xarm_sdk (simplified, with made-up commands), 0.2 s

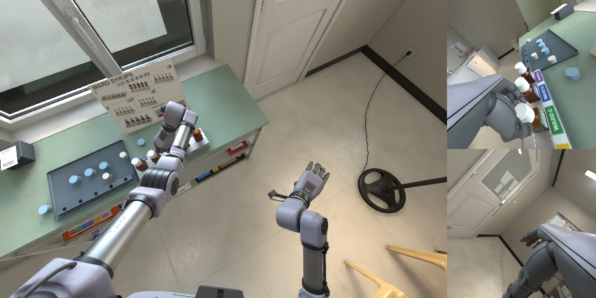R 390 -304 245, 37 -38 -85, 75 -42 52, 96, tips 15 -12 123, 26 105 124, 5 106 125, -16 106 122, -40 102 103. L 512 320 131, 1 0 -100, 79 -61 1, 38, tips 15 -20 124, 23 -73 126, 5 -73 125, -11 -40 66, -27 -37 59. Base. Camera 216 6 916, 36 4 -93, 10 -99 0
right.set_servo_cartesian([389.9, -304.0, 244.5, 148.6, 7.7, 56.3])
right.set_gripper_position(850)
right.move_thumb(15.0, -12.1, 123.1)
right.move_index(25.9, 105.4, 124.4)
right.move_middle(5.0, 106.3, 125.3)
right.move_ring(-16.1, 106.2, 121.7)
right.move_little(-39.7, 102.0, 103.2)
left.set_servo_cartesian([511.8, 320.3, 130.7, 179.5, -0.5, 52.3])
left.set_gripper_position(334)
left.move_thumb(14.7, -20.3, 124.2)
left.move_index(22.8, -73.0, 125.5)
left.move_middle(5.0, -73.0, 125.5)
left.move_ring(-11.3, -40.4, 66.0)
left.move_little(-27.0, -37.3, 59.2)
base.move(0.0, 0.0, 0.0)

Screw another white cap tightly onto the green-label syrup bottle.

right.set_servo_cartesian([389.8, -303.9, 244.4, 148.7, 7.7, 56.3])
right.move_thumb(15.0, -12.0, 123.1)
right.move_ring(-16.1, 106.2, 121.8)
left.set_servo_cartesian([510.8, 320.7, 132.5, 180.0, -0.3, 67.2])
left.set_gripper_position(333)
left.move_thumb(14.7, -20.1, 124.2)
left.move_index(22.9, -72.9, 125.6)
left.move_middle(5.0, -72.9, 125.5)
left.move_ring(-11.4, -40.4, 66.1)
left.move_little(-27.3, -37.2, 59.3)
